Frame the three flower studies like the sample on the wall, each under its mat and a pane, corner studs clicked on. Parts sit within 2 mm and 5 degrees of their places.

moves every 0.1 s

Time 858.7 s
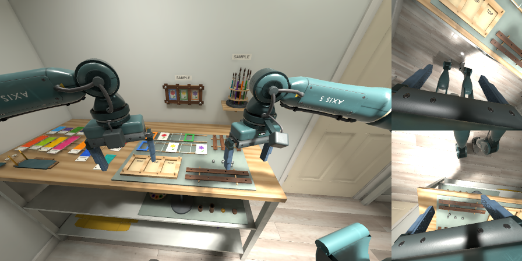C531 R536571318500600500404500472110e608528301 L455566313500600500596500528110e393521272 E484532

hold
B501501500
B505504502
B510509503
B515514505
B519519506
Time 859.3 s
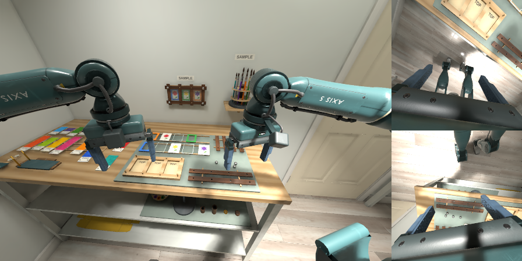C531 R536571318500600500404500472110e608528301 L455566313500600500596500528110e393521272 E484532

B523523508
B527526509
B531529511
B534532512
B537535513
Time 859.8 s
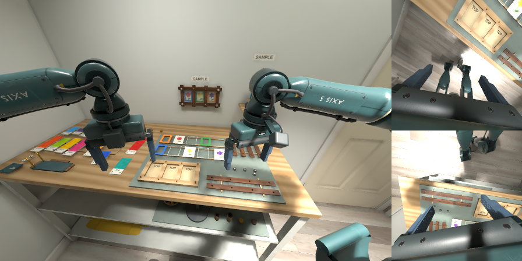C531 R536571318500600500404500472110e608528301 L455566313500600500596500528110e393521271 E484532

B539537513
B540539513
B541540514
B541540514
B541540514
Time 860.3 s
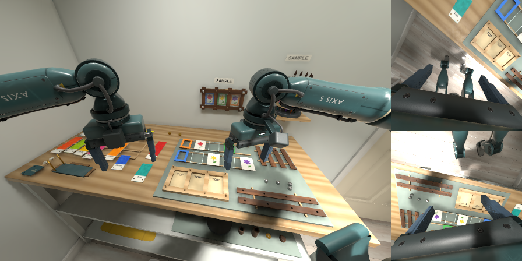C531 R536571318500600500404500472110e608528301 L455566313500600500596500528110e393521272 E484532

B540538514
B539537514
B537536513
B535533511
B532530510
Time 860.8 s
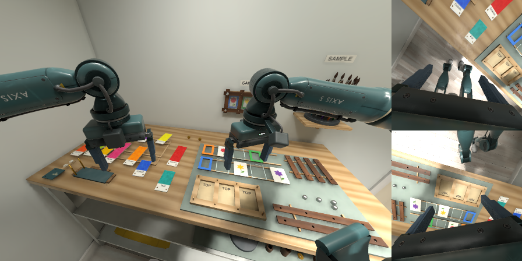C531 R536571318500600500404500472110e608528301 L455566313500600500596500528110e394521271 E484532

B528527510
B524524509
B520519507
B516515505
B511510504
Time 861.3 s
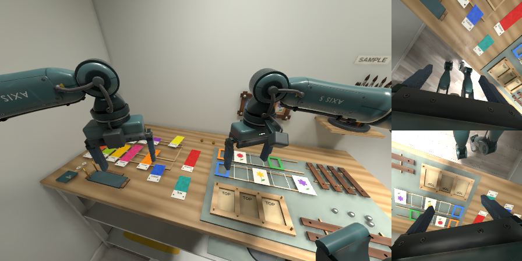C531 R536571318500600500404500472110e608528300 L455566313500600500596500528110e394521271 E484532

B506506502
hold
hold
hold
hold
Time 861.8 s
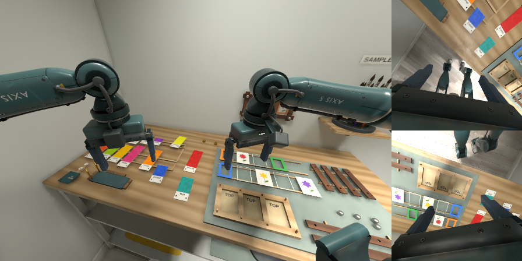C531 R536571318500600500404500472110e608528301 L455566313500600500596500528110e393521272 E484532

hold
E499501
E483511
E456530
E427550
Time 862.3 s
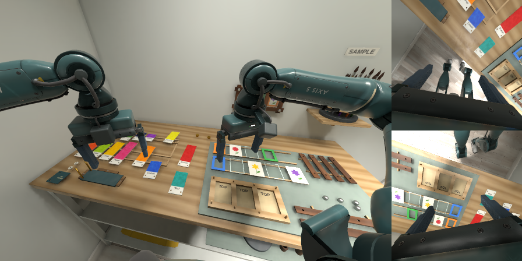C535 R527570321500600500407500464110e600526311 L447565309500600500593500537110e390519262 E479535

E412560
E419555
E446536
hold
hold
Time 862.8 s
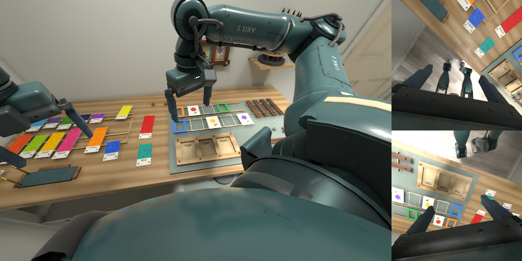C547 R496565327500600500423500436110e569522341 L424560290500600500576500565110e384515227 E460548

hold
hold
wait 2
R500500510500503500468 L494500488
R500500522500507500500 L488500476
R499500536500508500500 L485500470
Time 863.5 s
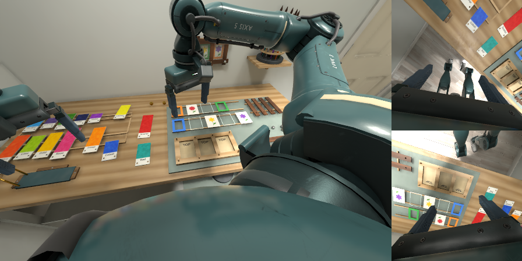C548 R495565332500600500421500439097e568522341 L421560285500600500576500565110e382515222 E460548

R499500546500508500500 L486500470
R500503554500508500500 L486500471
R499507557500508500500 L486500471
R499512556501508500500 L486500471
R499516555501508500500e489500504 L486500471
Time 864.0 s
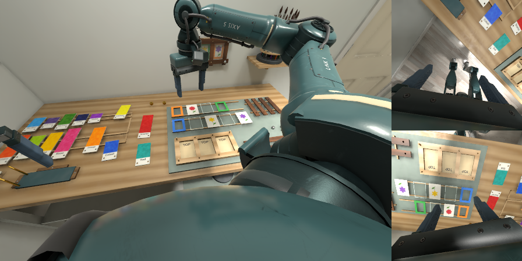C547 R495568359500600499413499451078e567525343 L414560270500600500576500565110e378518205 E460548

R499521553501508500500e487502505 L486500471
R498526551501508500500 L486500471
R498533548501508500500 L486500471
R498538544501508500500 L486500471
R499543538501508500500 L486500471e503506464
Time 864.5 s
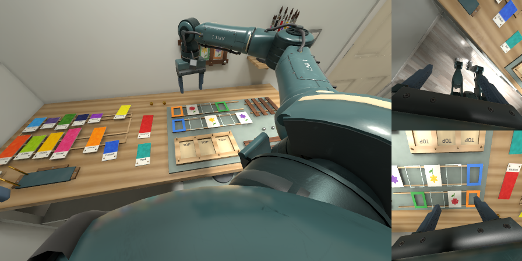C547 R494582384500600499407500464078e558529346 L406560254500600500576500565110e377522188 E460548

R499547533501508500500 L486500472
R498550526501508501500 L491500482
R498550518501508501500
R499543511501508500500
R499531505501507500500
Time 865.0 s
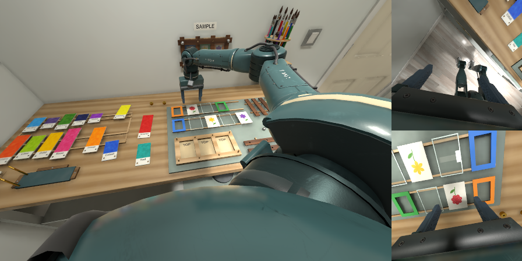C548 R494607396500600499402500478078e549538348 L403560247500600500576500565110e378524178 E460548

R499515501501505500500
R499505500
hold
hold
R501509501
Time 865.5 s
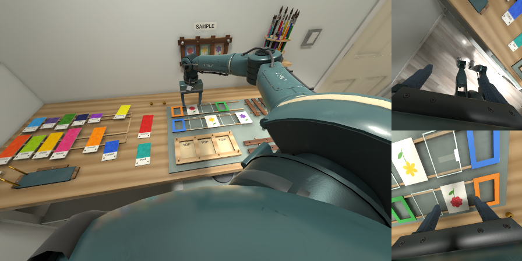C547 R494611397500600500401500483078e548540348 L403560247500600500576500565110e378524179 E460548

R502518501
R501521501499500501500
R501517502
R500512501
R500508500e496500501
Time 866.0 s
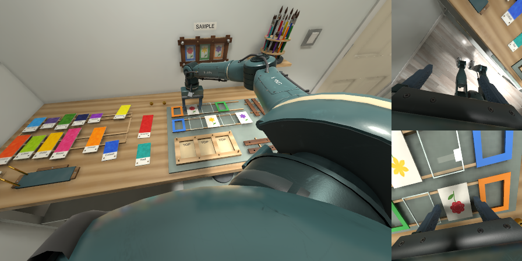C547 R495620397499600499401499483078e547544348 L403560247500600500576500565110e378524179 E460548

R500504500
hold
R500501500
hold
R500500500500499500483
hold
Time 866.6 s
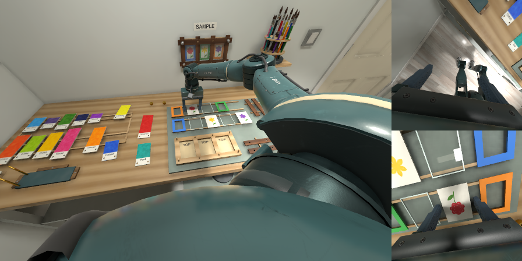C547 R495620397499600499402499482072e546544348 L403560247500600500576500565110e378524179 E460548

hold
hold
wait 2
R500496498500501500497
R500489496
R499482487
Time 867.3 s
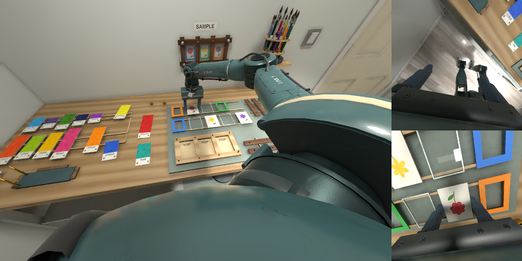C548 R495619396499600499401499483063e547543348 L403560247500600500576500565110e378524179 E460548

R498479473
R498484460
R498493453
R497499449
R497501448
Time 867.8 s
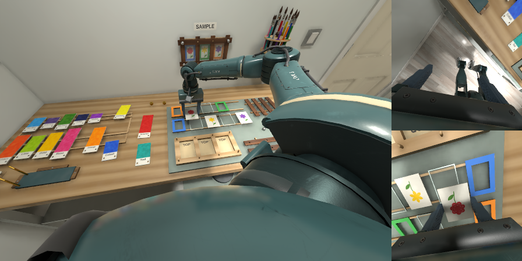C547 R494612376499600500401499483063e559538346 L403560247500600500576500565110e378524179 E460548

R497501447
R497501447500499499500
R497501448
R497501448
R498501448e500497501
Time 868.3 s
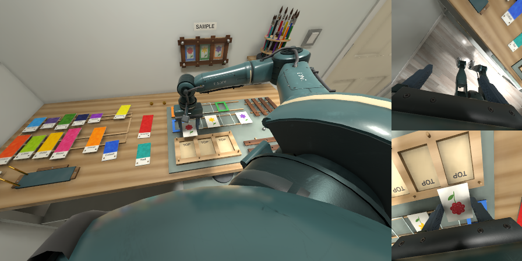C547 R492612349500600500402500482063e564538344 L403560247500600500576500565110e378524179 E460548

R498500450
R497501458
R498505469
R498506481
R499503492
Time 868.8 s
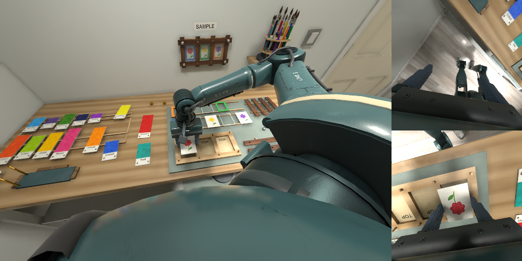C547 R491613330500600500402500482063e562539345 L403560247500600500576500565110e378524179 E460548

hold
hold
hold
R500504500
R499507500499500501500
R499510500
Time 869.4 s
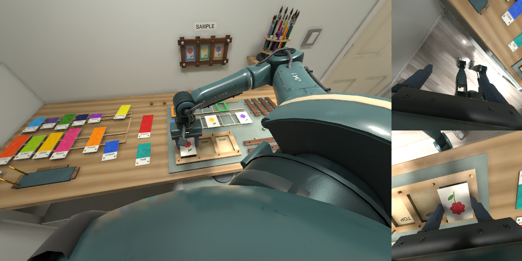C547 R491615329499600499402499482063e561539345 L403560247500600500576500565110e378524179 E460548

R499509500
R500507500
R500505500
hold
hold
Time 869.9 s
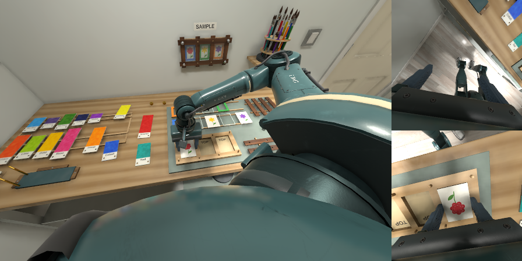C547 R491618329499600499402499482063e561541346 L403560247500600500576500565110e378524179 E460548

hold
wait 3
R500500500500500500506
hold
hold
R501495502
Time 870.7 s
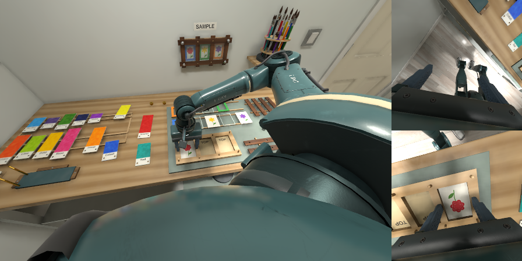C547 R491618329499600499402499482069e561541346 L403560247500600500576500565110e378524179 E460548

R503488505
R510484514
R518485525500500500509
R524490535
R528496539
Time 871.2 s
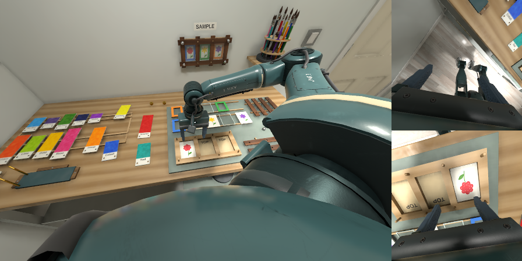C547 R499612341499600499402499482078e570538342 L403560247500600500576500565110e378524179 E460548

R529499541
R529500542
R529500543
R529500542
R528501540
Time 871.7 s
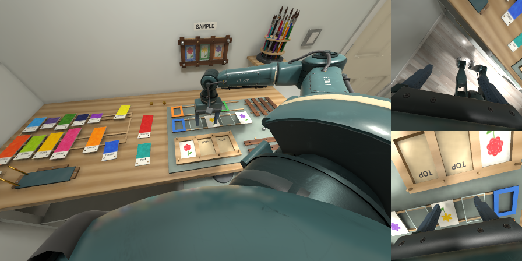C547 R514612363499600499402499482078e581539337 L403560247500600500576500565110e378524179 E460548

R527502538e506498497
R520506529e502499499
R513511519e498500502
R505511509
hold
